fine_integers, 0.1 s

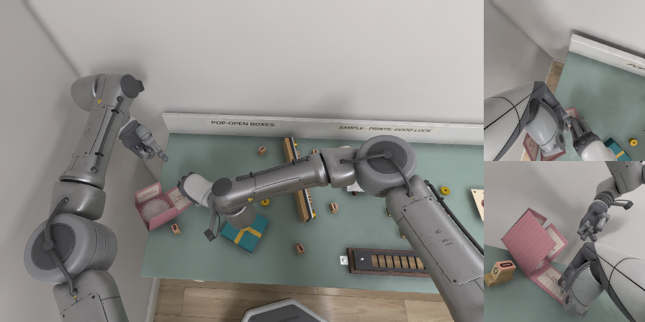R 645 216 12, 31 34 -89, 71 53 46, 0, tips 23 48 87, 19 52 135, 6 47 80, -11 44 71. L 717 244 129, -67 -54 -50, -39 -31 87, 0, tips 22 -47 87, 19 -52 135, 7 -47 80, -11 -44 72. Base. Camera 323 110 784, 45 -10 -89, -24 -97 -1
64472,21630,1207,12815,26308,6893,0,2253,4775,8654,1853,5179,13455,649,4684,8035,-1073,4377,7115,71702,24424,12878,19271,-9295,-5302,0,2246,-4744,8671,1882,-5225,13473,667,-4724,8041,-1109,-4386,7170,0,0,0

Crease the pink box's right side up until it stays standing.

64472,21571,1004,12843,26315,6852,0,2246,4777,8703,1874,4960,13379,648,4686,8028,-1071,4378,7107,71730,24434,12856,19273,-9278,-5298,0,2248,-4789,8702,1881,-5224,13496,653,-4704,8086,-1034,-4384,7212,-9,2,4
